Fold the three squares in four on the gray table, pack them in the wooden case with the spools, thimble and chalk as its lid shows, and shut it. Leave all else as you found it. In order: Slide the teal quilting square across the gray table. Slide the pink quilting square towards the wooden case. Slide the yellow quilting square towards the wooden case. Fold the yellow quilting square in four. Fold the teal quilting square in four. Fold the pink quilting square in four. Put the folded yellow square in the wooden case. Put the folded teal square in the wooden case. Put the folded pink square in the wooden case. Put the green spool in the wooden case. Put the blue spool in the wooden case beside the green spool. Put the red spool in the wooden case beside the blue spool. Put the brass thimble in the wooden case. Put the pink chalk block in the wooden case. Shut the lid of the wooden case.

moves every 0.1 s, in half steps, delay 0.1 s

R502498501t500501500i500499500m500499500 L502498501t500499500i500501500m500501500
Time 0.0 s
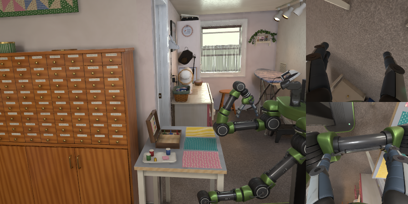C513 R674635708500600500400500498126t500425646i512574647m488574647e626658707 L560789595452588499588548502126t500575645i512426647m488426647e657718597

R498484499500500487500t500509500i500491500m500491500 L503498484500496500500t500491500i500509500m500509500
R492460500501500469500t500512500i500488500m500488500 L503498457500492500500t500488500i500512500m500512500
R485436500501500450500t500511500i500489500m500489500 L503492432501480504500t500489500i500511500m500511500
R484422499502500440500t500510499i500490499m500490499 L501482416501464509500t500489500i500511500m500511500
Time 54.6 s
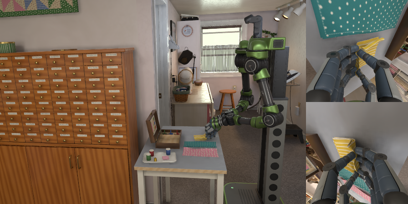C513 R611685752446584503583553483000t500489645i512503645m488502647e711629812 L607685734450584519417447518000t500508645i512496646m488496647e696626651

hold
hold
Rt500513494
Rt500506496i500499498m500496496 Lt500494496i500502498m500505496
Rt500494500i500512501m500511499 Lt500507499i500489500m500490499
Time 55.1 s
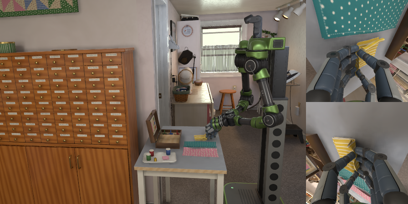C513 R611685752446584502583553483000t500489644i512503645m488503647e711629812 L607685734450584519417447517000t500508645i512496646m488496647e696626651

Rt500486501i500521502m500521500 Lt500517500i500480501m500479499
Rt500484502i500521502m500523501 Lt500519501i500479501m500477500
Ri500514501m500516501 Lt500513501i500486501m500485500
Ri500506500m500507500
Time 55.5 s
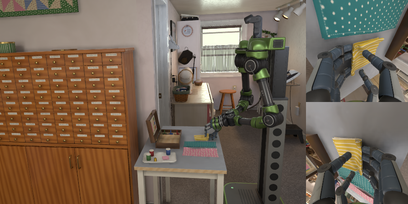C513 R611685752446584503583553483032t500475645i512524647m488524647e711629812 L607686734450584519417447517032t500525645i512476646m488476646e696626651

Rt500499500 Li500498500
R503496499 L504494499
R513474500 L514474496
R520452504499500496500 L518450495499500496500
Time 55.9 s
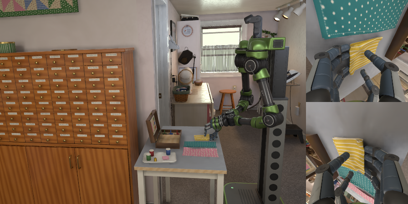C513 R612684752446584503583553483035t500473645i512526647m488526647e711629812 L608684734450584519417447517035t500527645i512474646m488474646e696625650

R502442521496498478500 L500442515496498480500
R475446540494498460500 L472444537493496462500
R448450553491496449500 L450450558491496447500
R429462566489496440500 L436462572490498438500
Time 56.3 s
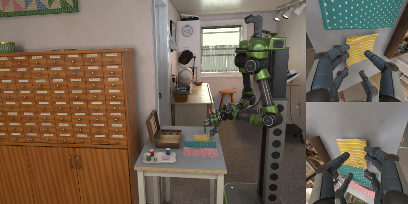C513 R610675758463593500591536482035t500473645i512526647m488526647e714629807 L605675738465593515409463516035t500527645i512474646m488474646e693629659

R413478578487494433500 L423478587488498431500
R415488578487492435500 L421490586487500433500
R441494555491492455500 L444494560492500453500
R473496527 L475494528
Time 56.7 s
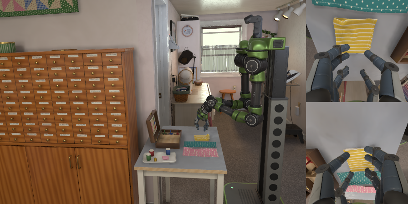C513 R596673770499600492599500483035t500473645i512526647m488526647e697633792 L593673752501600508401500516035t500527645i512474646m488474646e672633686

hold
R509496499500500500500
hold
L500500500500500500500
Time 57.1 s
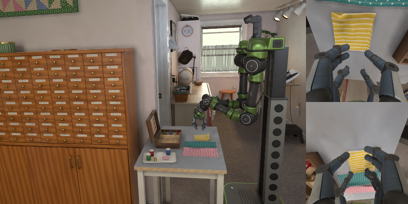C513 R597672771502600491599497484035t500473645i512526647m488526647e695633791 L593672752504600508401503516035t500527645i512474646m488474646e670633687

L497502501 B500502500
R498500499 B500510500
R501498498 B500523500
B499537500
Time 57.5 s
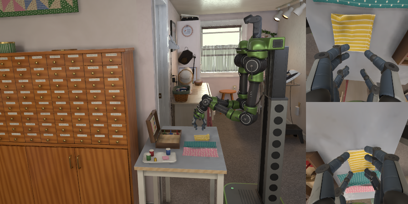C513 R595673768502600490599497484035t500473645i512526647m488526647e694633787 L592673750504600507401503516035t500527645i512474646m488474646e669633683

B499549500
B499557500
B499562499
B498561499
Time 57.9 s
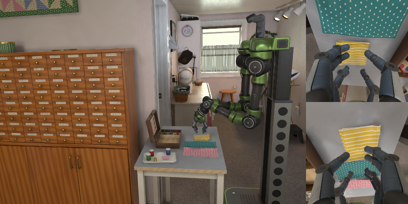C513 R592672743502600491599497484035t500473645i512526647m488526647e691633764 L589672725504600508401503516035t500527645i512474646m488474646e666633660

B499557500
B499550500
B499540500
B499527500
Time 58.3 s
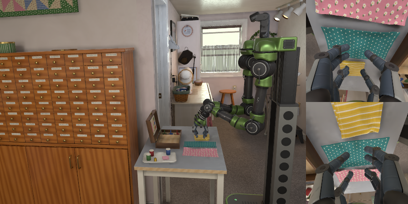C513 R589672722502600491599497484035t500473645i512526647m488526647e688633742 L586673703504600508401503517035t500527645i512474646m488474646e663633638

B500512500
hold
hold
hold
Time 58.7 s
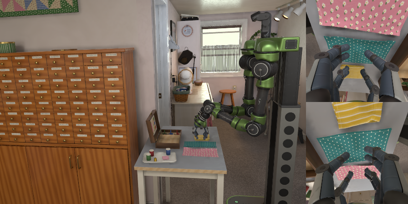C513 R589672720502600491599497484035t500473645i512526647m488526647e688633739 L586673701504600508401503517035t500527645i512474646m488474646e662633636

hold
hold
hold
hold
